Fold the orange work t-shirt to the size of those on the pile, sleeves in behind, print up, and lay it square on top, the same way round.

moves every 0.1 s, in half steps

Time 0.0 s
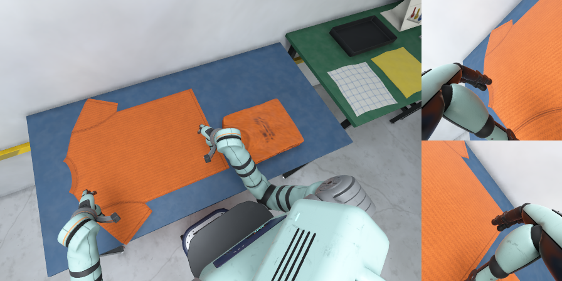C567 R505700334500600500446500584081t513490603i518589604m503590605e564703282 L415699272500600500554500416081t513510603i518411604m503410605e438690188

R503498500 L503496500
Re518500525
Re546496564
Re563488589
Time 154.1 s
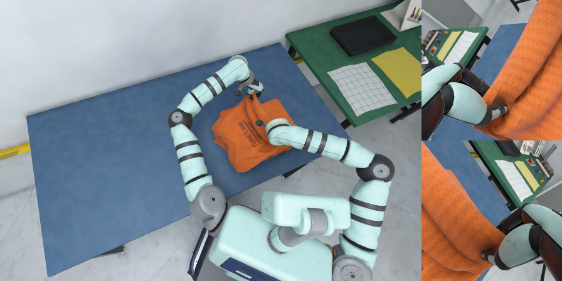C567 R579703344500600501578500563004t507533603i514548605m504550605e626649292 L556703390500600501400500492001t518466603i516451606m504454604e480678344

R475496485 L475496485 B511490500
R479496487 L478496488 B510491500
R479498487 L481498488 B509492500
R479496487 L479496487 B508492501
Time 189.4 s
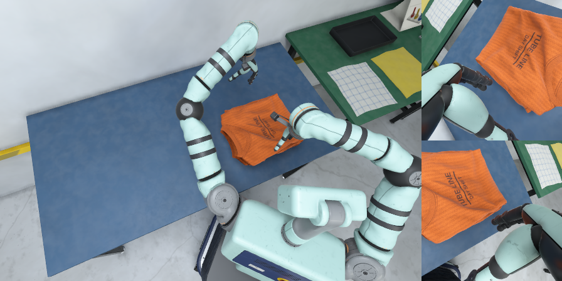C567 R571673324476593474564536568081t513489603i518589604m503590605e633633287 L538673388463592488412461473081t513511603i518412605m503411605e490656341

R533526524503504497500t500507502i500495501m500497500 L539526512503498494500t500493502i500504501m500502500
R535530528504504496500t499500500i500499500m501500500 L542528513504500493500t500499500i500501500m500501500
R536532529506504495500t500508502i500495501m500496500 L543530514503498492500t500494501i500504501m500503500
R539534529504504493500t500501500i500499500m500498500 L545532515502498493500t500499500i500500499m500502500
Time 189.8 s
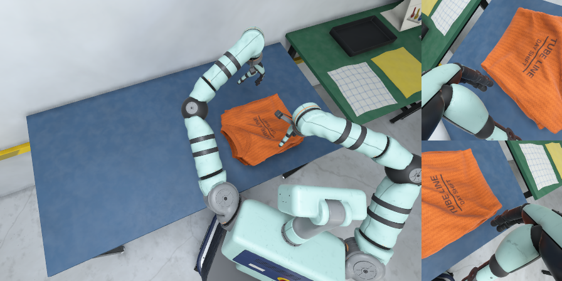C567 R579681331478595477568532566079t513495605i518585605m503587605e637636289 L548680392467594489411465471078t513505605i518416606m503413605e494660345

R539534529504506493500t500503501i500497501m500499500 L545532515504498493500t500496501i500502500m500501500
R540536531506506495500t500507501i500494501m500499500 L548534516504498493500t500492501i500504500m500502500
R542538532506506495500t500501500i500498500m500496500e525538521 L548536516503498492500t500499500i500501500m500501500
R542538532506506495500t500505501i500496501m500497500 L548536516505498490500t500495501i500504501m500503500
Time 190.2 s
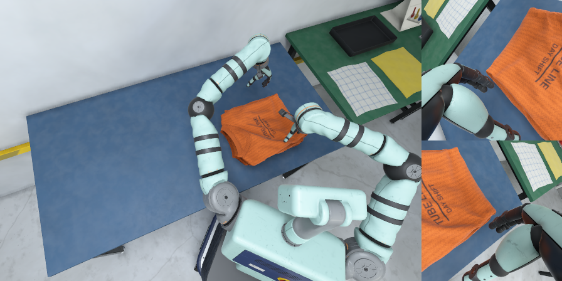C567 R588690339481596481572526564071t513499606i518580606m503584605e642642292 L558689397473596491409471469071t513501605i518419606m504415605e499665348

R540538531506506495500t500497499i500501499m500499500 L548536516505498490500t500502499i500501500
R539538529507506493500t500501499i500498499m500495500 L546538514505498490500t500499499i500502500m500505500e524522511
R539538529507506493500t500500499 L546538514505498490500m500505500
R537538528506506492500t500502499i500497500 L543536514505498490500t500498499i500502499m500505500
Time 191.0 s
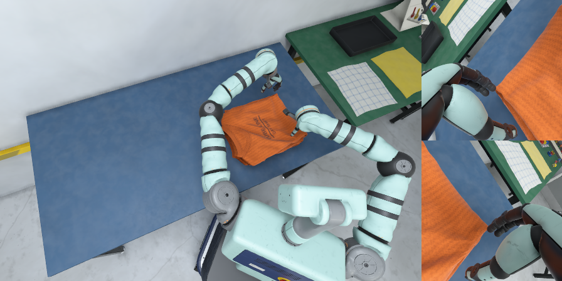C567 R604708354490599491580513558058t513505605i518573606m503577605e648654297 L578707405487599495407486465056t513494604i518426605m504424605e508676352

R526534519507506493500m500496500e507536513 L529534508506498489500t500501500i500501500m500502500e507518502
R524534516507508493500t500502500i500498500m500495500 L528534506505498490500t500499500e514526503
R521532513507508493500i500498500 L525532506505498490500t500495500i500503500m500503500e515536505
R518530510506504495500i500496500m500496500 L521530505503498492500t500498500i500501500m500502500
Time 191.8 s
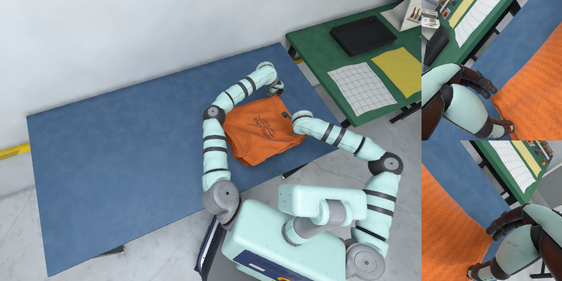C567 R612723361498600498585503552048t513507605i518568605m504568605e649665301 L588723408498600499408497462045t513487605i518431606m504429605e512686353

R510520505503502497500 L511522500502500496500t500491498i500507499m500505499
R508520503 L510520502t500501500i500502500m500503500
R508520500503502497500t500503500 L508520500501498499500
R508518500t500502500i500497500m500499500 L510518499501498499500i500497500
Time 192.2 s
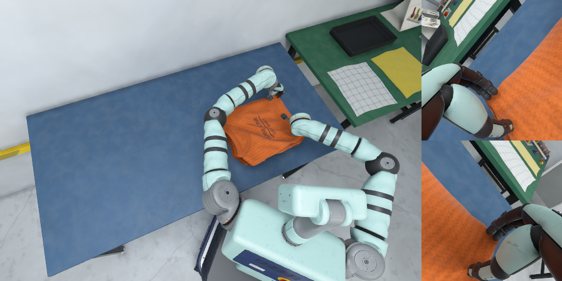C567 R614728362500600499586501551046t513510605i518567605m504568605e649668302 L590728409499600500408499461042t513487604i518434605m504432605e513690353

R508516500t500499500i500500499m500500499 L510514499
R507516499t500500499i500499500m500499500 L506514500
R507514499t500501499i500502500m500501500 L506514500
R507512499t500500499i500499500m500500501 L507512499
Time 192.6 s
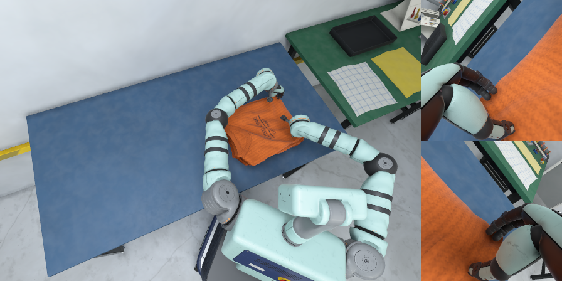C567 R615732363500600500586500551044t513510604i518567605m504567605e650670302 L591732410500600500408500461044t513489605i518432605m504432605e515692353

R506512497t500505500i500495500m500497500 L507510499
R506512497t500505500 L504508499
R504510496t500504500 L504508499
R503508497t500502500i500498500m500498500 L504506499
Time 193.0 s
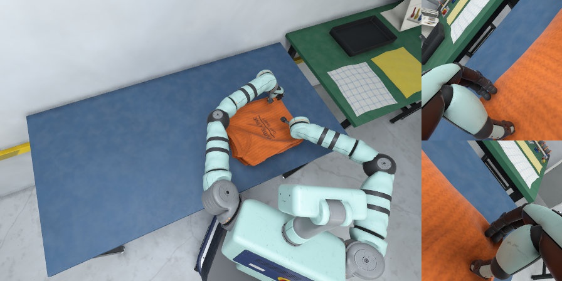C567 R616735363500600500586500551037t513514604i518562605m504564605e651672302 L592735410500600500408500461044t513489605i518432605m504432605e517693353

R503506497i500498500m500498500 L501504499
R503504497 L500502497
hold
R502500496m500499500
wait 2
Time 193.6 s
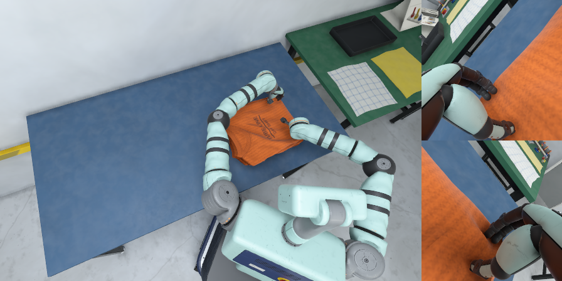C567 R617736363500600500586500551035t513514604i518560605m504562605e651673302 L592736411500600500408500461044t513489605i518432605m504432605e517694353

hold
Rm500499500 L500498497
Lt500501500m499500500
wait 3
Li500501501
hold
Lm501500500
L500498497
R500502497
L500500497t499500500i500500499
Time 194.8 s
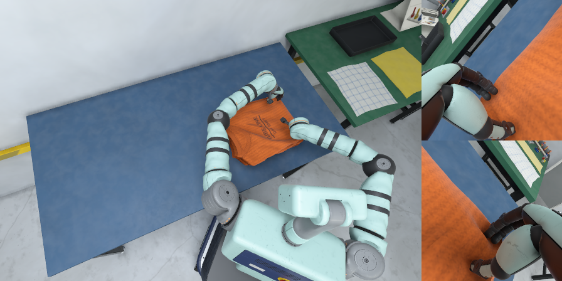C567 R616736363500600500586500551035t513514604i518560605m504562605e651673302 L592736411500600500408500461044t513489605i518433606m504432605e517694353

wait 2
R502502496 Lt500499500
hold
R500502497
L500500497i500499500m499500500
hold
R502504496
hold
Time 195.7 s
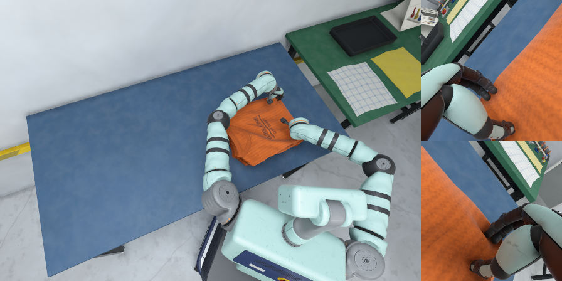C567 R616736363500600500586500551035t513514604i518560605m504562605e651673302 L592736411500600500408500461044t513489605i518432605m503432605e517694353

R500502497
hold
L501500499
hold
Li500500501m501500501
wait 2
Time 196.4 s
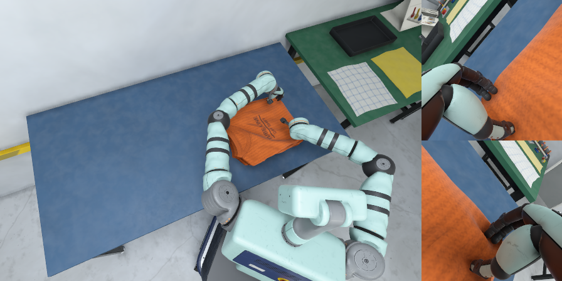C567 R616736363500600500586500551035t513514604i518560605m504562605e651673302 L592736411500600500408500461044t513489605i518432606m504432606e517694353

R502498496 L500494497
R502494496 L500490497
R501488499 L500486497t500500499i500500499
R500484497 L500482497m500500499
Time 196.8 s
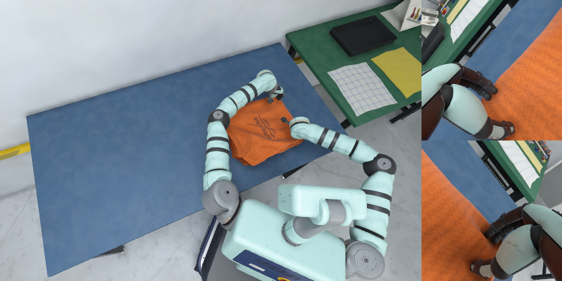C567 R617735363500600500586500551034t513514604i518560605m504562605e651673302 L592734411500600500408500461044t513489604i518432606m504432606e517694353

R500480497 L500478497
R500476497 L500474494t500500501
R502474496 L500474494
R502472496t500496500i500507500m500506500 L502474496
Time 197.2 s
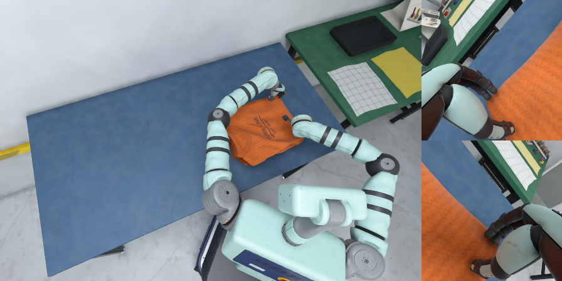C567 R617730363500600500586500551034t513515604i518561605m504562605e651670301 L592730411500600500408500461044t513489605i518432605m504432605e517692353

R500470497499498501500 L500470497
R500480497 L499478496
R500492497
hold
R500494497 L499494496
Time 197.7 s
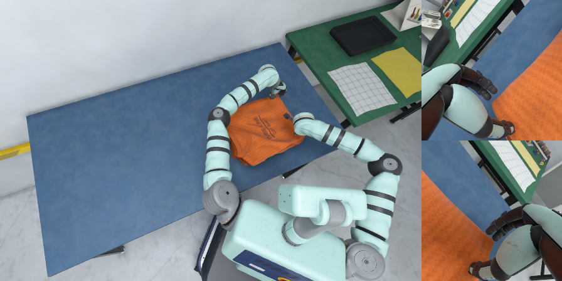C567 R617727363499600499585501552044t513511604i518567605m504567605e651668301 L592727411500600500408500461044t513489605i518432605m504432605e517690354

R499484496499498501500 L497482494500500503500
R496472493t500499500i500501500m500501500 L493472493500502503500t500502499i500499500m500499500
R493466490500498503500 L490468493498502504500
R490466490498498504500t500498500i500502500m500502500 L489466491498502504500i500498500m500498500
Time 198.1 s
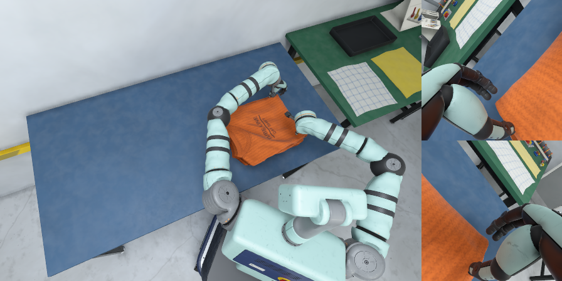C567 R615722362498600498585503553045t513510604i518568605m504568605e652665300 L591722410498600499408498462045t512490604i518432605m504432605e517687354

R490464490497496506500i500502500 L489464491498502504500t500502500
R489460488497496506500t500497500i500503500m500503500 L486462491497502506500t500503500i500497500m500497500
R488460487498498504500 L485460490497502506500
R486460485498496504500t500497500i500503500m500503500 L481460488498502504500t500503500i500497500m500497500
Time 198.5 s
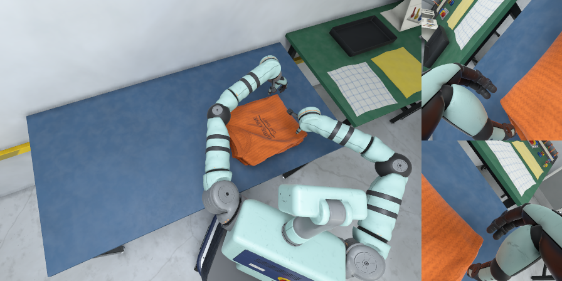C567 R613714360494600496583507555050t513508604i518570605m504571605e651660298 L587715409494600497407494463051t512492604i518429605m504429605e516683353

R484458483497496506500 L478458488500502506500
R481456482496496504500t500497500i500503500m500503500 L476458487498502507500t500503500i500497500m500497500
R479458481496496504500t500497500i500503500m500503500 L475456485497502508500
R477458478496494507500t500497500i500503500m500503500 L474458484497502508500t500503500i500498500m500497500
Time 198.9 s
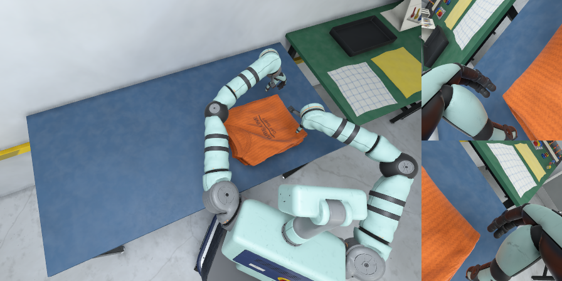C567 R608706356491599493581511558056t513505604i518574605m504574605e650654296 L582706406489599496407489465056t512495604i518426605m504426605e513678353

R475458477494494508500t500497500i500503500m500503500 L471458484497502508500t500503500i500497500m500497500
R472456474494494505500t500497500i500503500m500503500 L468458484495502510500
R468456472494494505500t500497500i500503500m500503500e490486495 L464456482495502510500t500503500i500497500m500497500
R467458471494494505500t500497500i500503500m500503500 L460458480497502508500
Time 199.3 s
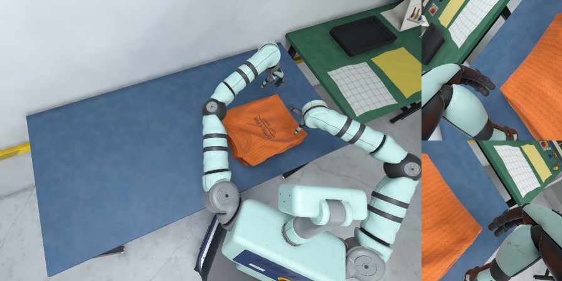C567 R602697351487598489577517561063t513502604i518577605m504577605e648649294 L574697403483598494408482467062t512498604i518423605m504423605e510672352

R464458468496494507500t500497500m500503500 L460458478498502510500t500503500i500497500m500497500
R464458465494494508500t500497500i500503500m500503500 L457458478497502511500
R463458464493494507500t500497500 L455458479495502510500t501504500i500497500m500497500
R460460463494494505500t500497500i500503500m500503500 L454460477497502508500t501503500
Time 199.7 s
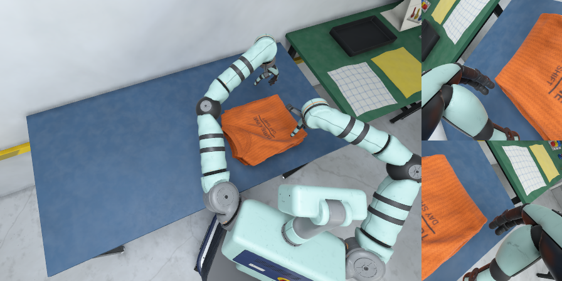C567 R593688344483597484573524564070t512498604i518580605m503580605e645643291 L564688399476597492408474469068t512501604i518420605m504420605e505667350

R459462462496494507500t500497500 L453462476497502508500t500504500i500497500m500496500
R457464461496494507500t500497500i500503500m500503500 L453464476495502510500t500502500m500498500
R460466461494496505500m500503500 L453464476497500508500t500503500i500497500m500497500
R460466461494496505500t500497500i500503500m500503500 L453466476497500508500m500498500
